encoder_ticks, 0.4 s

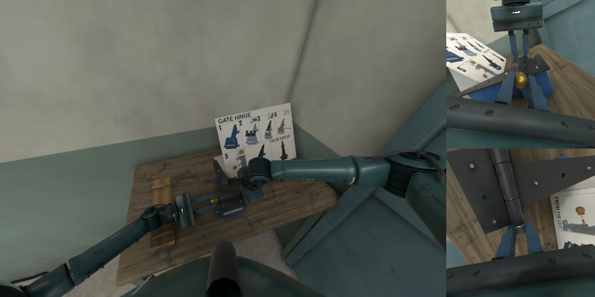R joints 76 33 -101 108 -126 69 -24, 459 -81 71, 33 8 -94, 89 31 34, 18. L joints 12 37 -46 92 -33 37 -154, 417 43 69, 32 -95 0, -75 -26 -61, 22. Torso joints 484. Base. Camera 115 -1 572, 77 0 -64, 0 -100 0
2918,2418,900,3277,612,2831,1771,18,2184,2473,1525,3090,1677,2464,296,22,484,0,0,2048

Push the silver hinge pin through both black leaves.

2917,2414,901,3275,613,2827,1769,0,2204,2489,1490,3091,1722,2451,431,37,484,0,0,2048
